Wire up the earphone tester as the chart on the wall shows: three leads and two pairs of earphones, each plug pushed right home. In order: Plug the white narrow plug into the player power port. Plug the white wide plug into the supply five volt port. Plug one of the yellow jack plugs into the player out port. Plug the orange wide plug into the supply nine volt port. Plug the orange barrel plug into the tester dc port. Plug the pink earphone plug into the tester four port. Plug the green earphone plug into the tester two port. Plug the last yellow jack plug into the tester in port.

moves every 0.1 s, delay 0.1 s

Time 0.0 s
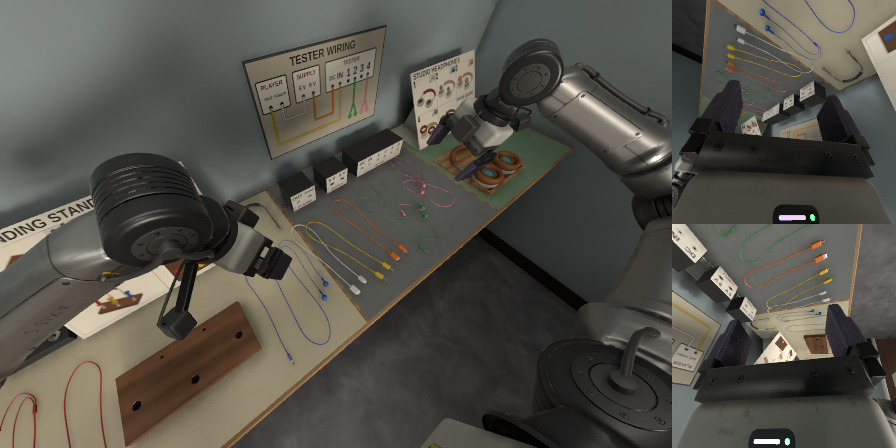C555 R560580352473596509542520411094e636565305 L468581294515595526411502546094e399566236 E463555

hold
R500498500 L500498500
R500491500e500492500 L500492500e500492500
R500483500e500483500 L500483500e500483500
R500476501e499478501 L500476500e500477500
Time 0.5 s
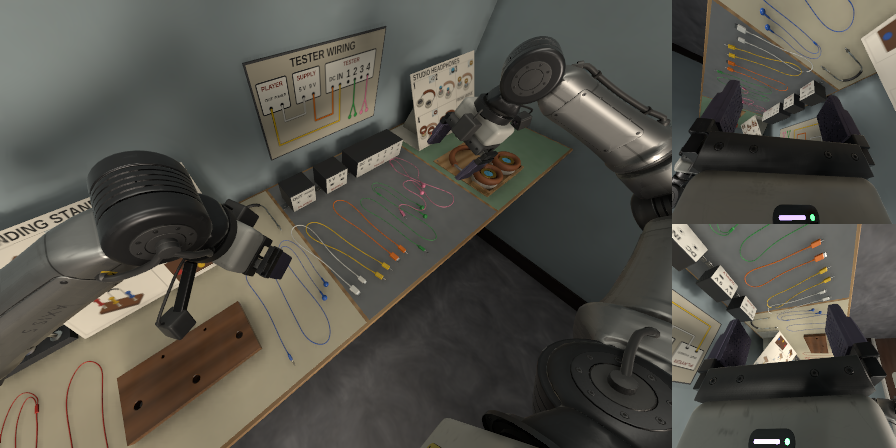C555 R560580352473596509542520411094e636565305 L468580294515595526411502546094e399566236 E463555

R500474501e499479502 L500474500e500476500
R500475500e499479501 L500475500e500476500
R500478499e500479500 L500478500e500478500
R500480499e500479500 L500479500e500479500
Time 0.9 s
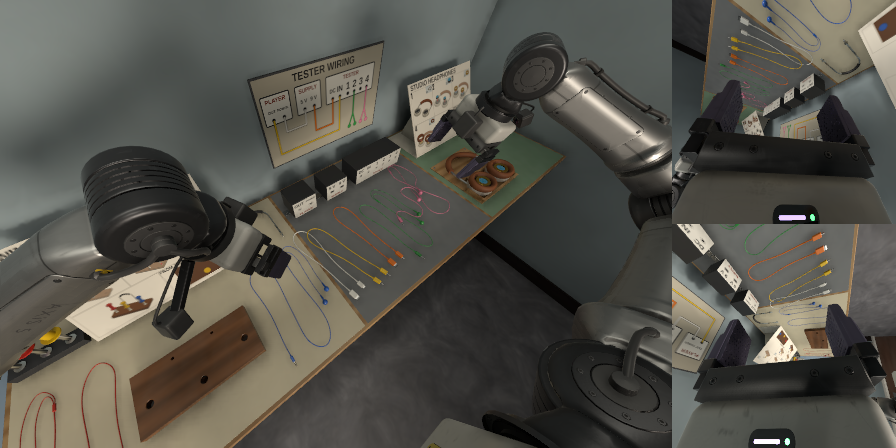C555 R560579352473596509542520411094e636566306 L468579294516595526411502546094e399566236 E463555

R500480500e500479500 L500479500e500479500
R500480501e500479500 L500479500e500479500
R500483500e501478498 L500483500e500482500
R500490500e502481497 L500491500e499488500
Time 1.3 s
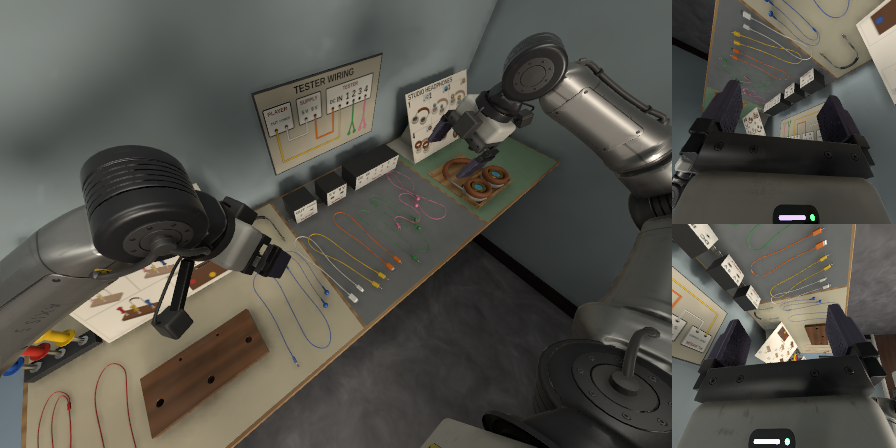C555 R560579352473596509542520411094e636566306 L467579294515595526411502546094e399566236 E463555

Re502491498
hold
hold
R500499500
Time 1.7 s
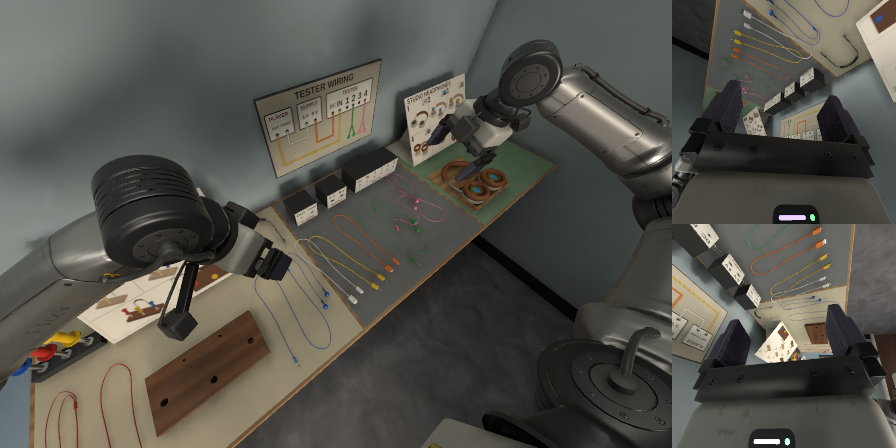C555 R560581352473596509542520411094e636565305 L467581294515595526411502546094e399566236 E463555

hold
B500498499
B500491497
B500482495
B500473492
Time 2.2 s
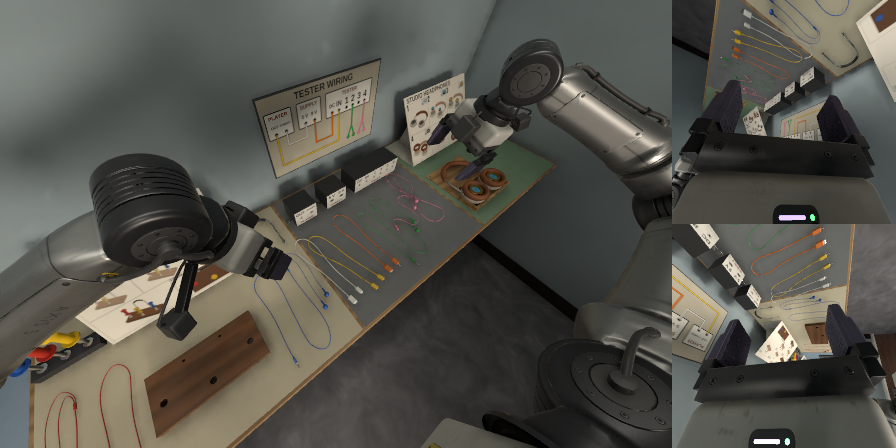C555 R560581352473596508542520411094e638565306 L467581294515595526411502546094e400566237 E463555

B500465489
B501457486
B501450484
B501444482
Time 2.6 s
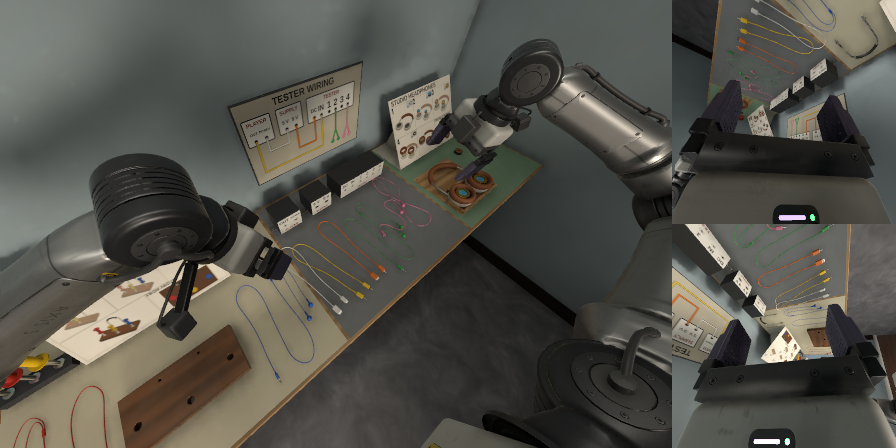C555 R560581352473596509542520411094e636565305 L467581294515595526411502546094e399566236 E463555

B503439480
B504435479
B505432478
L501500500 B507429477
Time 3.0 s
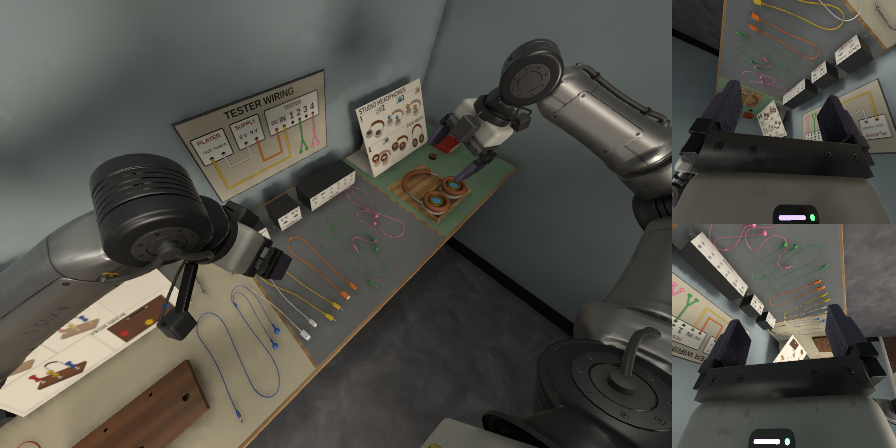C555 R560580352473596509542520411094e640565306 L467581294515595526411502546094e402566239 E463555

B508428477
B508429477
B509431478
B511434478
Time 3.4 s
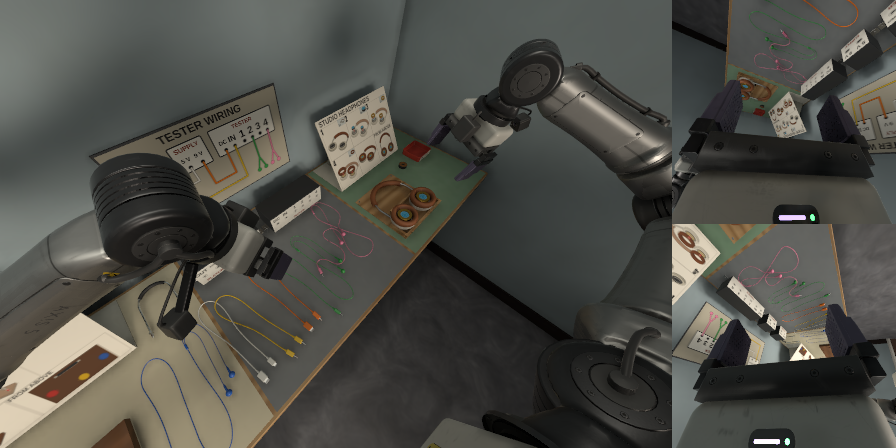C555 R560580352473596509542520411094e639565307 L468581294516595526411502546094e402566239 E463555

B512437480
B511442481
B510448483
B510455485
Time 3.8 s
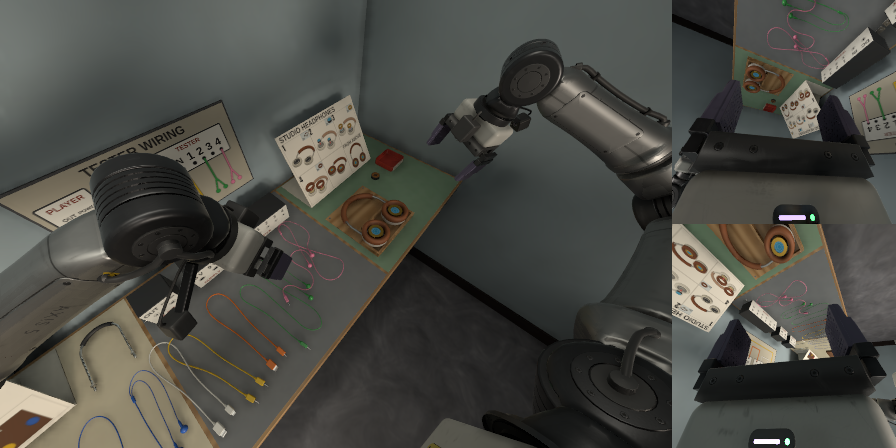C555 R560580352473596509542520411094e636565305 L468581294515595526411502546094e399566236 E463555

B509462487
B507470490
B506478493
B504487496
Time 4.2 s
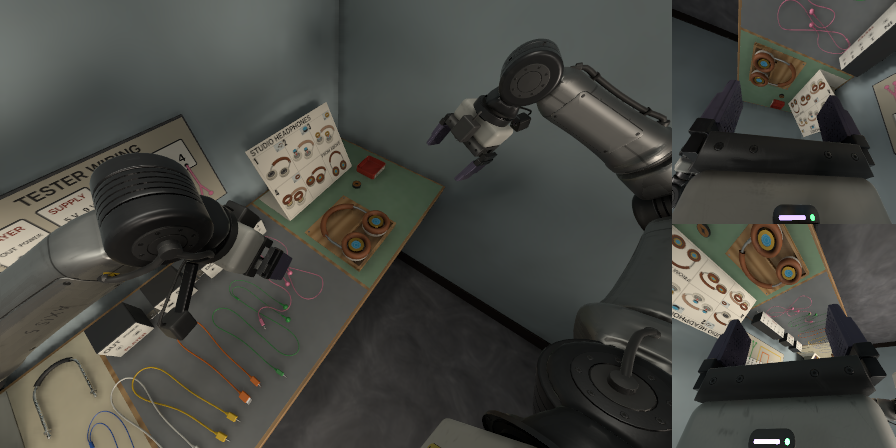C555 R560580352473596509542520411094e637565305 L468581294516595526411502546094e400566237 E463555

hold
hold
B500500500
E510500
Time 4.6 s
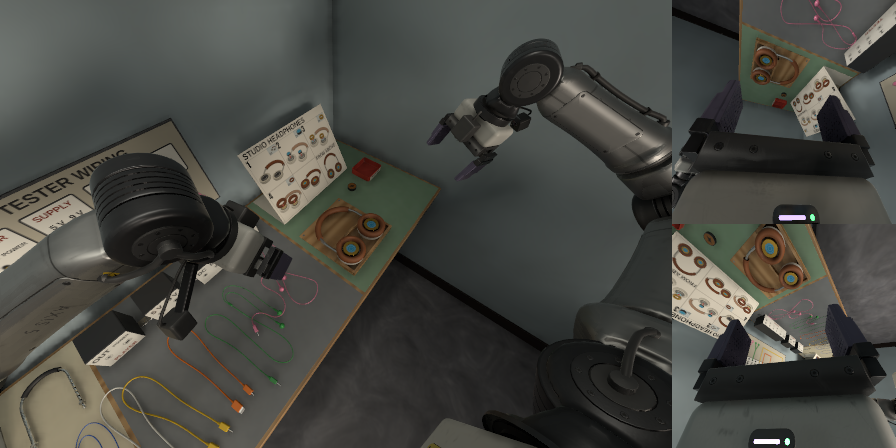C555 R560581352473596508542520411094e636565305 L468581294515595526411502546094e399566236 E463555

E535499
E569499
E598498
E613498
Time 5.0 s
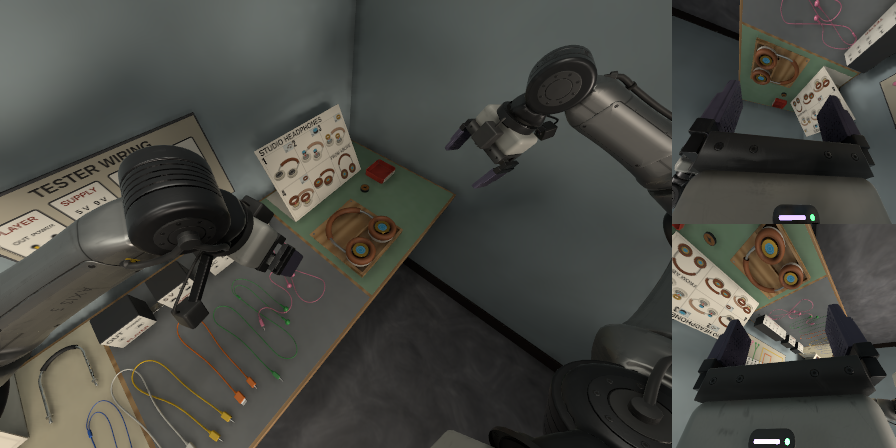C555 R579580340475596513527520406094e646565281 L478581299520595523420502560094e401566253 E473555

E608498
E584499
hold
hold
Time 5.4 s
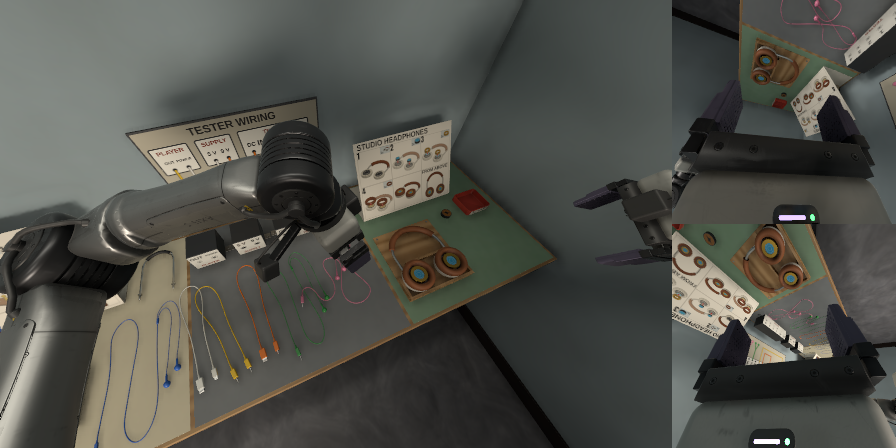C554 R616581297483596522485520403094e653565216 L507581301528595513452502588094e418566292 E497554

hold
hold
hold
hold
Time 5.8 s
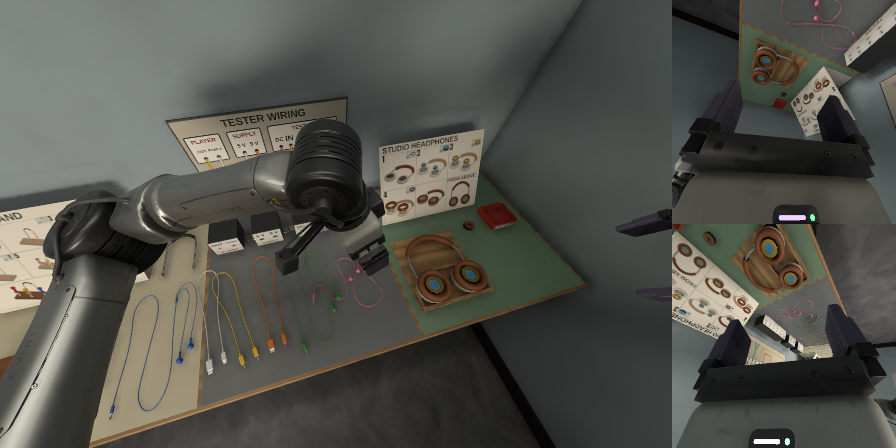C554 R619581291484596523480520404094e652565208 L510581301528595512456502590094e420566295 E500554

hold
L498502499500499500460
L494506497499497501460
L484515493498493502460
L474524489497488503460
L464533485496483504460
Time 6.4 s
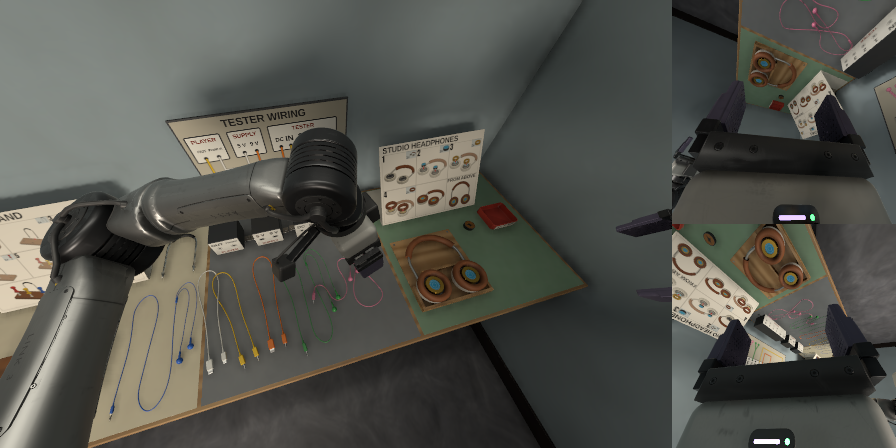C554 R619581291484596523480520404094e651565208 L505586299526596512450503586078e415569294 E500554

L458540483495480504461
L455543481495479504500
L454543481496478505500
L454543481497478505500
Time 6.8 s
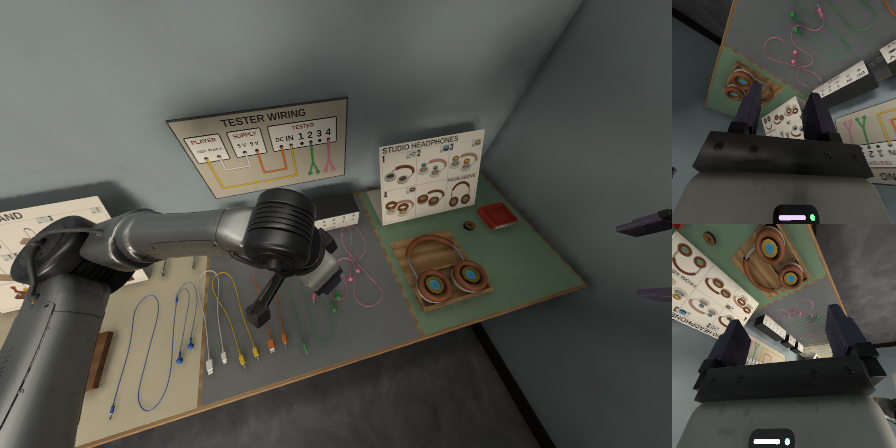C554 R619581291484596523480520404094e652565208 L488602292517598512427504568042e399579287 E500554

L454543481497478505500
L454543482497478505500
L454543485498478504500
L454543490499478503500
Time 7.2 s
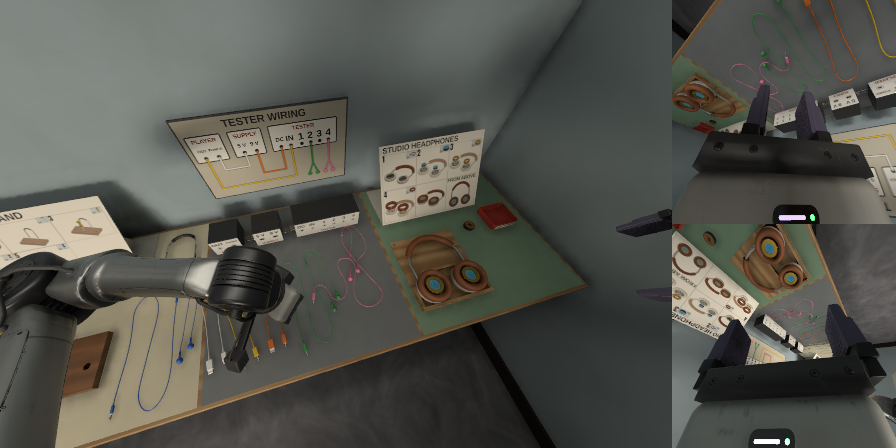C554 R619581291484596523480520404094e651565208 L468621284506599512408501540035e382588275 E500554

L453544494500477502500
L454544495501477501500
L455543493501478500500e466507454
L456541487501479499500e470503453
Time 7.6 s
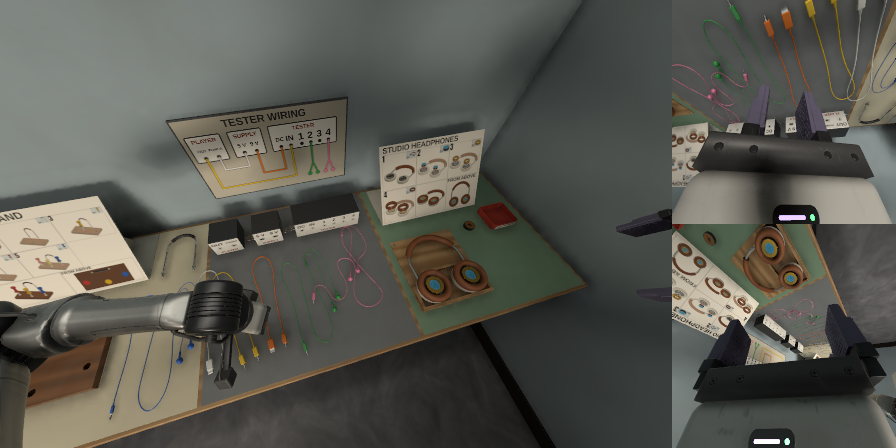C554 R619581291484596523480520404094e652565208 L449640281500599513400499508035e367594256 E500554

L456540480501479500500e471500452
L458539472501480500500
L461537470502481500500
L467531472502484500500
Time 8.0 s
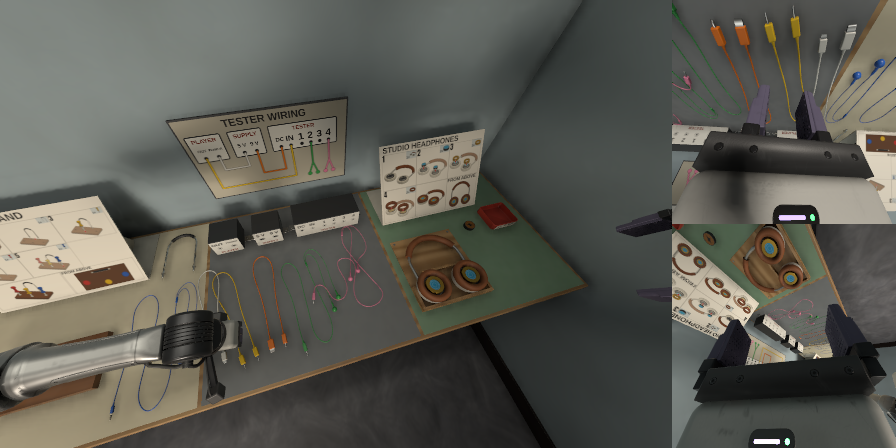C554 R619581291484596523480520404094e652565208 L432655274497599514402500481035e358594240 E500554

L473525477501487500500
L482516486501491500500
L491508493500495500500
L497503498
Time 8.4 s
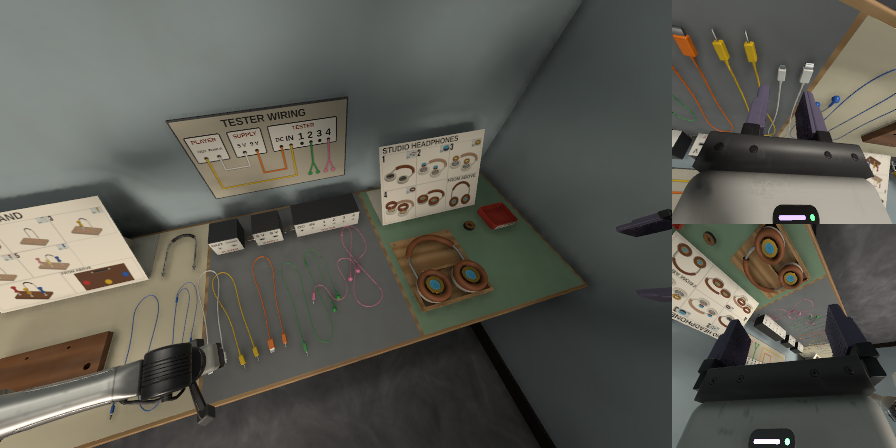C554 R619581291484596523480520404094e652565208 L420666264495599515408501461035e352591226 E500554

hold
hold
hold
hold
L500504502499500499490
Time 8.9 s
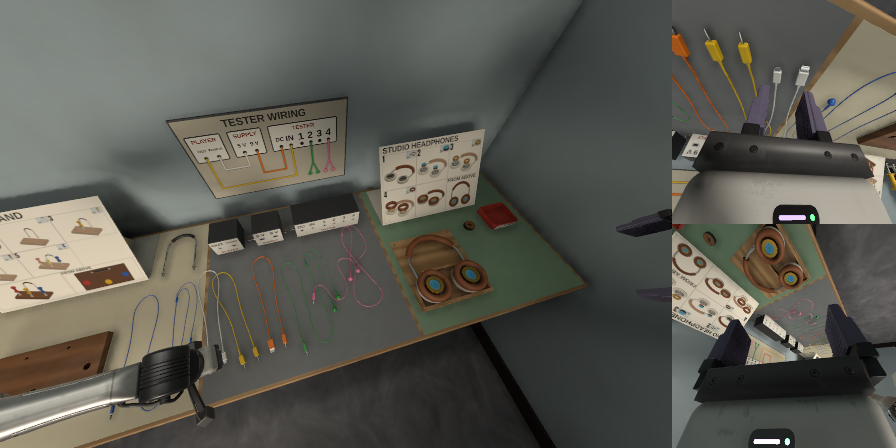C554 R619581291484596523480520404094e651565208 L420667263494599515408501460035e352591226 E500554

L500509506497499498500
L500519512493499497500
L499527517491498497500
L499528516492498497500
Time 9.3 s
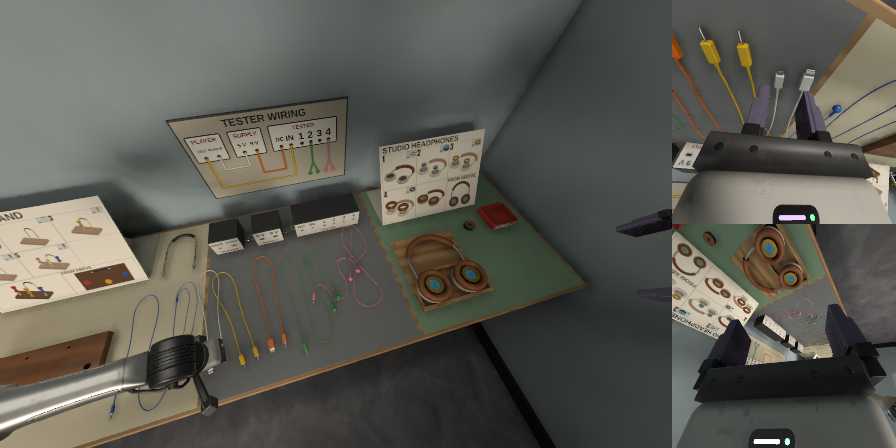C554 R619581291484596523480520404094e652565208 L419674268498600506409500459025e354595230 E500554

L499524511494499498500
L499518504
L500513501
L500509500
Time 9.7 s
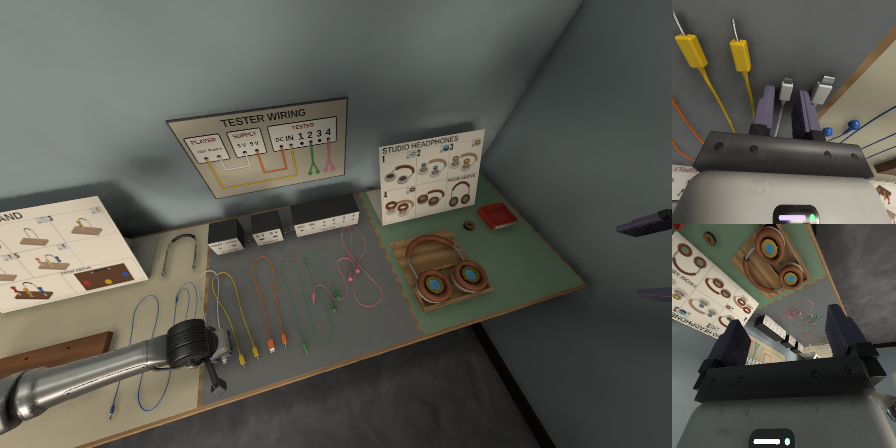C554 R619581291484596523480520404094e652565208 L419682271500600500409500458025e357599233 E500554

L500507500500500500500
L500506500
L500507500e501500504
hold
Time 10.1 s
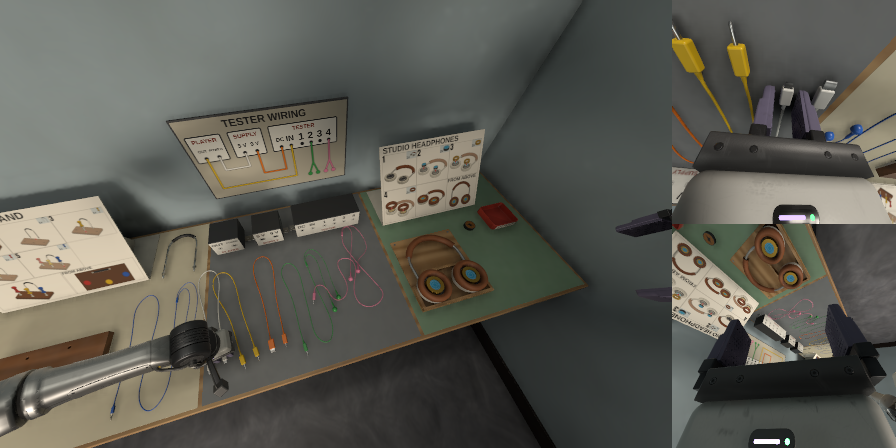C554 R619581291484596523480520404094e652565208 L419683271500600500409500458025e357599234 E500554

hold
hold
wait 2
L499502500
L499498500
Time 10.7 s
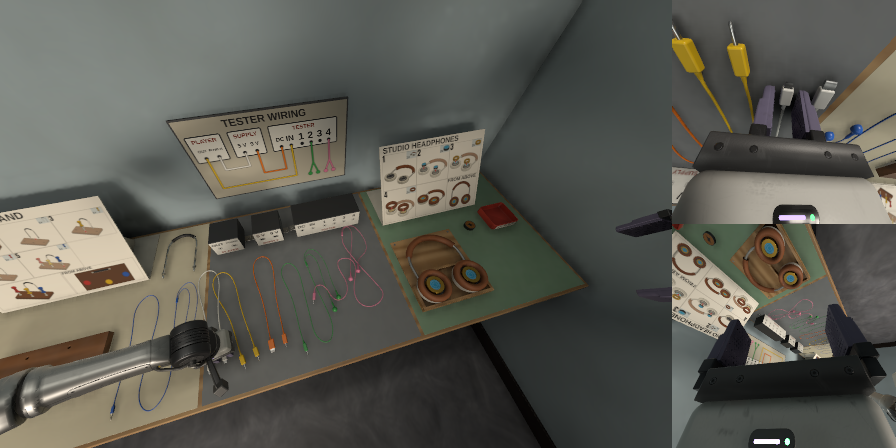C554 R619581291484596523480520404094e652565208 L419683271500600500409500458025e357599234 E500554

L499497500
hold
hold
L501500500500500500475
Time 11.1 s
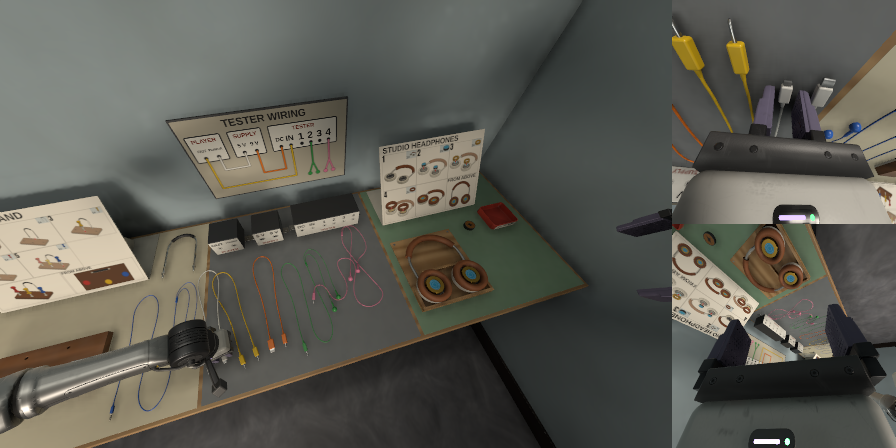C554 R619580291484596523480520404094e652565208 L419682271500600500409500458025e356598234 E500554

hold
L500500500
hold
hold
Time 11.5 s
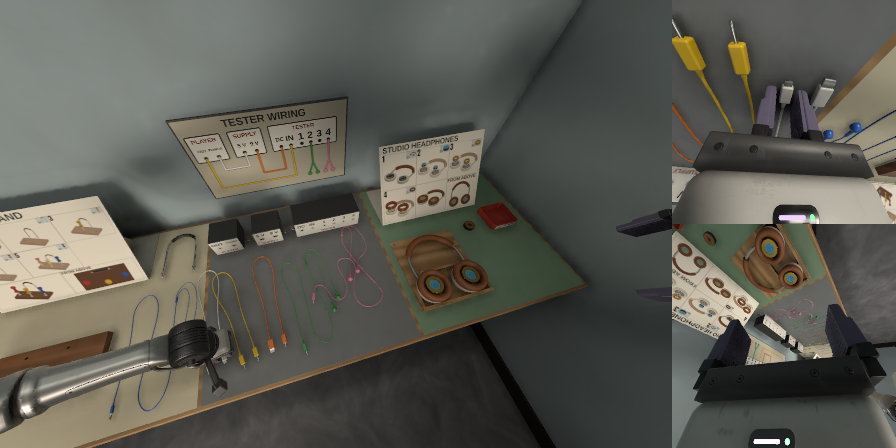C554 R619581291484596523480520404094e652565208 L419682271500600500409500458013e357598234 E500554

hold
hold
hold
L500498500
L500495500500501500500
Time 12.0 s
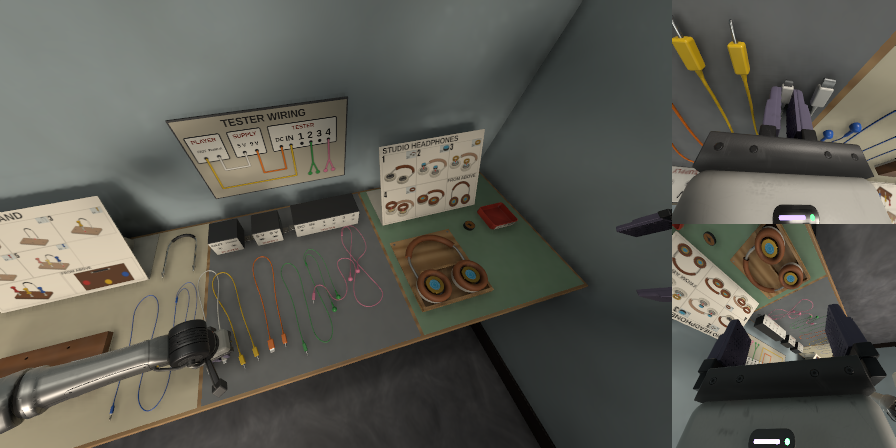C554 R619581291484596523480520404094e651565208 L419682271500600500409500458012e356598234 E500554

L498491501501504500500
L495487502502509501500
L491486504503518502500
L487489505504527503500
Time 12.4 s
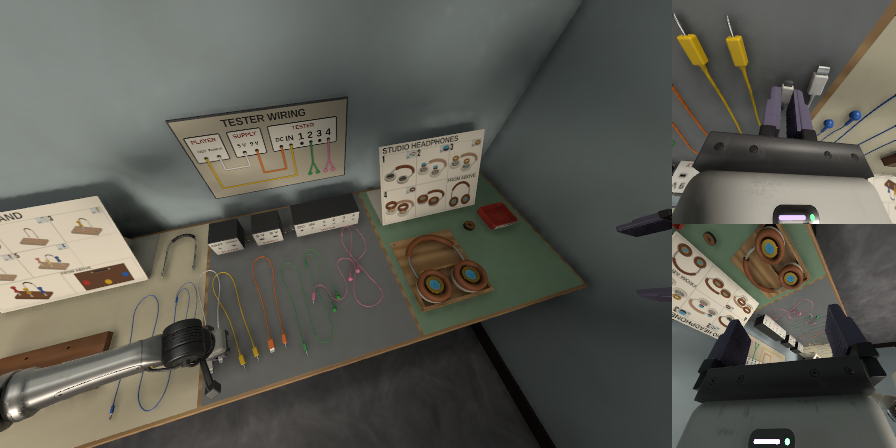C554 R619581291484596523480520404094e651565208 L418678271499600502406500467012e355596233 E500554

L485492507505533505500
L483494507506536506500
L482495508505537507500
L482495509505538508500
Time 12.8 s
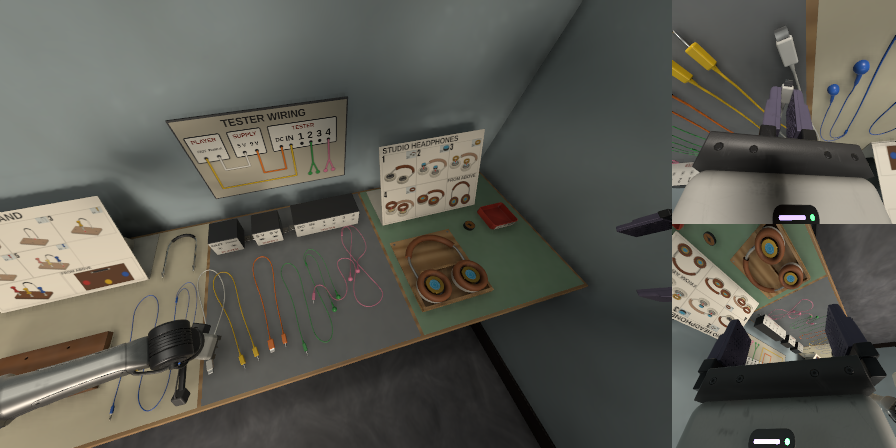C554 R619581291484596523480520404094e651565208 L410674274494599512403491522012e352590229 E500554

L483496512504538509500
L484496516502537510500
L486496521501537510500e500493505
L487495524500538510500
